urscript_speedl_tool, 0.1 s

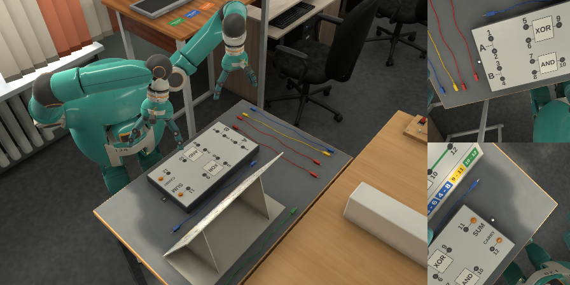R -212 770 767, -17 95 -25, -99 -17 1, 126, tips 0 -75 146, 12 74 147, -12 74 147. L 35 773 1023, 0 100 0, -88 0 -47, 126, tips 0 75 145, 12 -74 147, -12 -74 147. Base. Camera 1109, -4 71 70, 100 5 0

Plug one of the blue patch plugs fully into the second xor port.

speedl(in_tool([-0.006, -0.021, 0.062, -0.07, 0.12, 0.01]), a=5) # right
rq_move(34) # right
set_thumb([0.000, 0.040, 0.000]) # right
set_index([0.000, -0.040, 0.000]) # right
set_middle([0.000, -0.040, 0.000]) # right
speedl(in_tool([-0.002, -0.010, 0.013, 0.04, 0.09, -0.15]), a=5) # left
rq_move(34) # left
set_thumb([0.000, -0.045, 0.001]) # left
set_index([0.000, 0.045, 0.001]) # left
set_middle([0.000, 0.045, 0.001]) # left
set_base([0.000, 0.000, 0.00])
